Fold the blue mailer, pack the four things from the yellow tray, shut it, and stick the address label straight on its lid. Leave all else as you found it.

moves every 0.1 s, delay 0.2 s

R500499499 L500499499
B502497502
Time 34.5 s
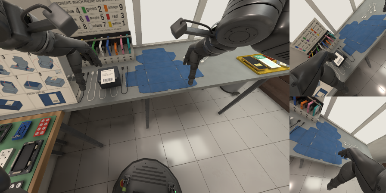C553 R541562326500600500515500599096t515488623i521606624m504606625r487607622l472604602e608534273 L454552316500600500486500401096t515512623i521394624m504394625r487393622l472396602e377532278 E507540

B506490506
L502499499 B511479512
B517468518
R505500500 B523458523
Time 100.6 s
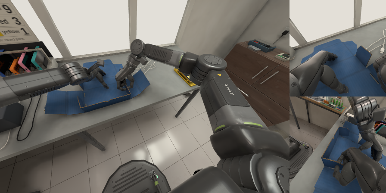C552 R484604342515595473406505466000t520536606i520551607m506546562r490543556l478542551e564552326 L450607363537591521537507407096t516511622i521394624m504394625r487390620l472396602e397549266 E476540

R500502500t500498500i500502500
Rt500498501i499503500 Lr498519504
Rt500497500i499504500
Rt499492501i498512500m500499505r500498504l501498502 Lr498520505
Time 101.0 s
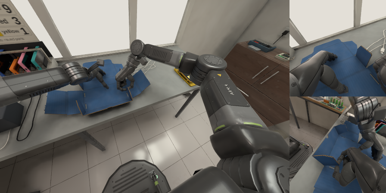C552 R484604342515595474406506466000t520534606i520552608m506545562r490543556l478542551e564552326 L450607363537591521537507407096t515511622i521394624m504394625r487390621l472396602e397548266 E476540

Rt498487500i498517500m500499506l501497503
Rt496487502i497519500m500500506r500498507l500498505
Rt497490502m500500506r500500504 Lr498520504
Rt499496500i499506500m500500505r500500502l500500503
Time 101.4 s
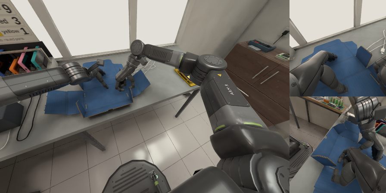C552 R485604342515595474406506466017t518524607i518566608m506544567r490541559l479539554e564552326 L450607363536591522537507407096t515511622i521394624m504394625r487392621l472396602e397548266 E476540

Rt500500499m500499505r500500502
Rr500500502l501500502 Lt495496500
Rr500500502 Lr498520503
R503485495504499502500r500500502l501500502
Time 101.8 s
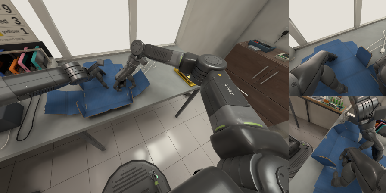C552 R485604342515595474406506466027t516518607i516575608m506544573r490541563l478539557e564552326 L450607363536591522537507407096t514510622i521394624m504394625r487392622l472396602e397548266 E476540

R508463489511498505500 Lt496497501
R509448482513503506500r500499501l500500501
R507450477508513505500e537472490
R501464476498521503500 L502506497t497497500
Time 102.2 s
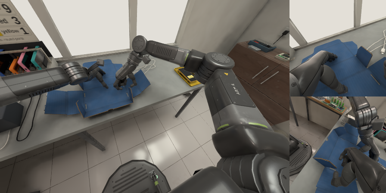C552 R486596339512598482406505465026t516519607i516575608m506544574r490541565l479539559e568549325 L450607363536591522537508407096t514511622i521394624m504394625r488394622l472396602e397548266 E476540

R496478477491527501500 L501497499497498499500r498517503
R494488479486528500500 L492491497497501501500r498516503
R493491479485529500500 L476488491496506504500t501502501
R494491478485529500500 L463494486496511507500t503504501e484488485
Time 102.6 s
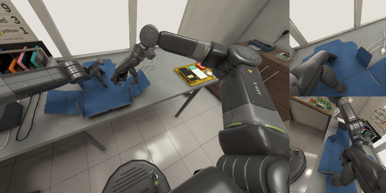C552 R486584331504597478400502492026t516519607i516575608m506544574r490540566l479539560e580541321 L450606363536591521538507408096t512507623i521394624m504394625r487402624l472396602e398548266 E476540

R493492477485529500500 L462504485496512507500t503504500r500490498l500498499e485494485
R494494480486525500500 L472514489497509505500r501486497
R495495485489520500500 L486517494r501486497
R497497491493513500500e504493497 L496513498r501491498l500501501
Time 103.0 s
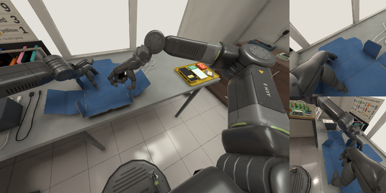C552 R483581322491592461404503528026t516519607i516575608m506544574r490540566l479539560e586539318 L438605359530595513525505403096t514511623i521394624m504394625r486405624l472394601e393544261 E476540

Lt501500500r499493499
Lr498494500
L500509498498500500500r498496500
L501509498
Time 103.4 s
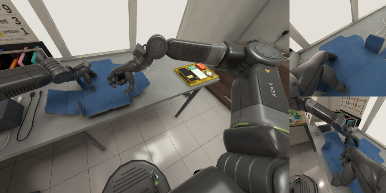C552 R481580320485588455409506542026t516519607i516575608m506544574r490540566l479539560e588537317 L435608359529595513523506403096t515513623i521394624m504394625r489393621l472395602e391546261 E476540

Lr499500500
Rt501497504i500504506m500500505
Rt501489513i501514515m499503523 Lm498499501r499501500
Rt500479517i505524516m499525544 Lt499498501r499502500
Rt498474511i507524509m500557544 Lm498498501
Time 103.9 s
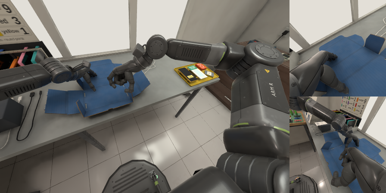C552 R481580320485588455409506542027t516518608i516576609m506543575r490540566l479539560e588537317 L435607359529595512523506403096t516513623i521394624m505394625r487390621l472395602e391546261 E476540

Rt499480503m501559526 Lt499498501r500503500
Rt499489499i504506499m501534506 Lt498498501
Rm501515499 Lr501502501
hold
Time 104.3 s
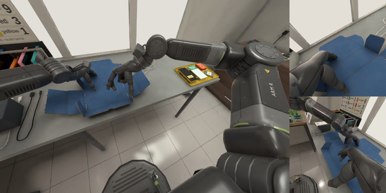C552 R481580320485588455409506542091t516492624i522605625m505592626r490540566l479539560e588537317 L435607359528595513523506403096t516513623i521394624m505394625r487392621l472395602e391546261 E476540

Lt498497501
Lm498497500
Re500505501
Re501513502
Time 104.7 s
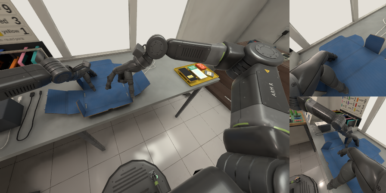C552 R481580320485588455409506542096t515488623i524606624m506606625r490540566l479539560e588537317 L435607359528595513523506403096t515513623i521394624m504394625r487393622l472395602e391546261 E476540

Re501522503
Re500525503 Lt498497501m497497500r500502501
Re498527503
Re497527503
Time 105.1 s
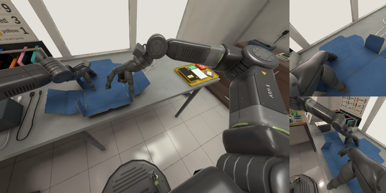C552 R481580320485588455409506541096t515488623i524606624m506606625r490540566l479539560e588540318 L435607359528595513523506403096t515513623i521394624m504394625r487393622l472395602e391545261 E476540

Re495527503 Lm498497500
hold
Re498511501 Lt498496501
Lr501503500
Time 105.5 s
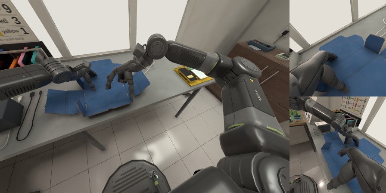C552 R481580320485588455409506542096t515488623i524606624m506606625r490540566l479539560e587550319 L435607359528595513523507403096t515513623i521394624m504393625r487393622l472395602e391546261 E476540

R500500499
hold
hold
R488513495503511503500 Lm499499500
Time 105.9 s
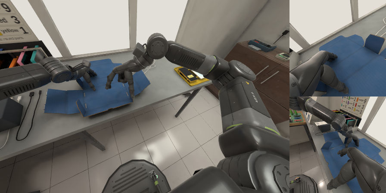C552 R482580320485588455409506542096t515488623i524606624m506606625r490540566l479539560e587553319 L435607359528595513523506403096t515513623i521394624m504393625r488394621l472395602e391545261 E476540

R476526490505522506500 Lr499501501
R469535484507528509500 Lm499500500
R469533484507527510500 Lt498495501
R475536488511521514500
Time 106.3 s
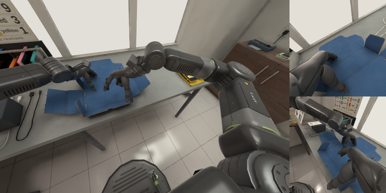C552 R476586318474589462417500556096t515488623i524606624m506606625r490540566l479539560e587554319 L435607359528595513523506403096t515513623i521394624m504392625r488394621l472395602e391545261 E476540

R483539495515513518500e501559489
R490529505517505519500e509558482 Lt498495501m499501500r498501500
R492512515515502516500 Lt498494501
R491496522507501508500 Lm500502501
